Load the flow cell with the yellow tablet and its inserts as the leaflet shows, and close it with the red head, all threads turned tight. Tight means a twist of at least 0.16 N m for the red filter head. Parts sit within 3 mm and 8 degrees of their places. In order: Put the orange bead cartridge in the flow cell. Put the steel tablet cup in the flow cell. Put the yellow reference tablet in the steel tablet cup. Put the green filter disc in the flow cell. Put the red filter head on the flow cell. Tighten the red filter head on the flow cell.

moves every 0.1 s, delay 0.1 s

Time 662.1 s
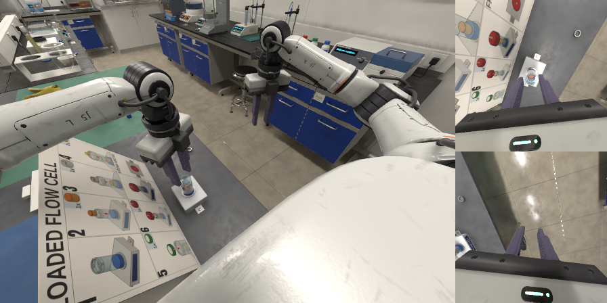C547 R528595376500600500597500525035e584551332 L465598319500600500538500592041e417531261

L492453495
L489452493500500500500
L487452491
L486452491
L486453491e498468488
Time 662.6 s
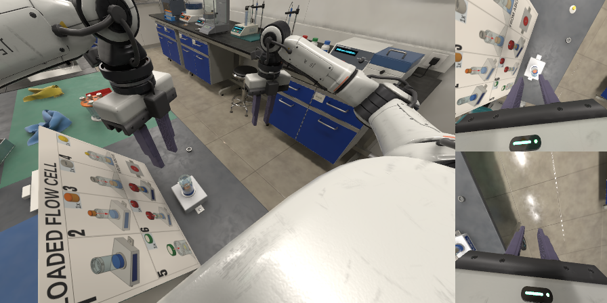C547 R528595376500600500597500525035e584551332 L460572316500600500538499593041e414518257

L488457492e501463486
L491467494e502470487
L494479496e502482492
L496490498
hold
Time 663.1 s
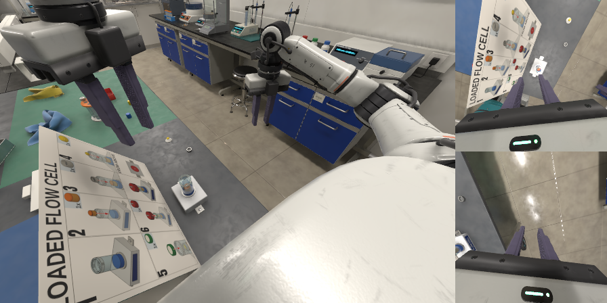C547 R528595376500600500597500525035e584551332 L454552312500600500538500593041e414503251

L500500500
hold
B500500501
B500500508
B500500522
R499500500 L499500500 B500500538
